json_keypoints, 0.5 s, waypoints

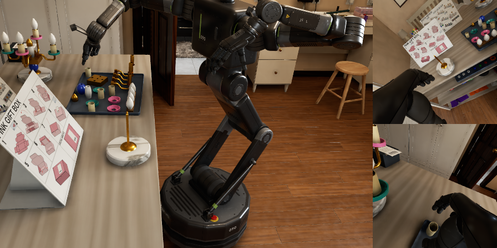R 469 -495 962, 31 -14 -94, -43 -90 -1, 64, tips 15 7 124, 23 86 126, 6 87 125, -10 40 66, -22 39 60. L 231 332 1187, 1 1 -100, -94 34 -1, 96, tips 15 12 123, 21 -106 124, 4 -106 125, -13 -107 122, -28 -104 102. Base. Camera 981 1195 1652, -48 -70 -52, -84 54 5
{"right": {"points": [431.7, -478.0, 1074.5, 487.0, -457.1, 961.9, 451.1, -533.0, 961.5], "thumb": [15.0, 7.4, 124.4], "index": [23.4, 86.1, 125.5], "middle": [6.0, 86.6, 125.3], "ring": [-10.1, 40.4, 66.1], "little": [-21.5, 39.4, 59.8]}, "left": {"points": [230.2, 331.1, 1307.4, 176.7, 351.5, 1187.1, 285.9, 312.5, 1187.8], "thumb": [15.0, 12.0, 123.1], "index": [21.1, -105.6, 124.2], "middle": [4.0, -106.2, 125.3], "ring": [-12.5, -106.9, 121.5], "little": [-28.1, -104.4, 102.2]}, "base": [0.0, 0.0, 0.000]}

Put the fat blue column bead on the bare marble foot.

{"right": {"points": [436.6, -467.6, 1077.4, 491.9, -447.5, 964.6, 455.3, -523.3, 964.6], "thumb": [15.1, 7.8, 124.4], "index": [23.4, 86.3, 125.5], "middle": [6.0, 86.7, 125.3], "ring": [-10.2, 40.5, 65.3], "little": [-21.5, 39.6, 59.9]}, "left": {"points": [236.1, 343.3, 1303.3, 182.0, 362.3, 1183.0, 291.3, 323.5, 1183.6]}, "base": [51.8, 111.0, 0.002]}
